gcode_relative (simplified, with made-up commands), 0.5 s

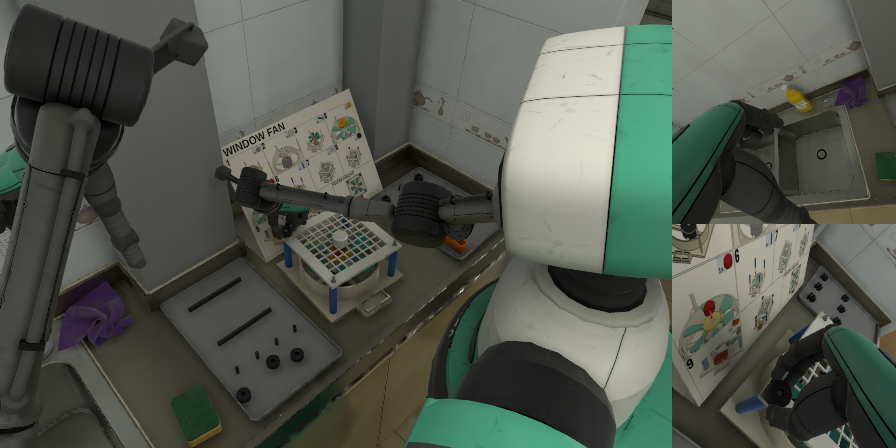R 568 -325 910, 2 1 -100, -15 -99 -1, 23, tips 13 26 125, 24 63 125, 5 64 125, -10 42 56, -22 42 51. L 423 173 1387, 0 0 -100, -100 0 0, 96, tips 15 12 123, 21 -106 124, 4 -106 125, -13 -107 122, -28 -104 102. Base. Camera 59 356 1719, 35 -64 -69, -87 -49 1

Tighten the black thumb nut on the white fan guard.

T1 G91 G1 X-0.1 Y-0.4 Z1.6 A-0.5 B-0.4 C43.7 S30.7
T1 M100 (thumb) 0.5 -3.4 0.2
T1 M100 (index) 0.1 2.9 0.0
T1 M100 (middle) -0.1 3.3 0.2
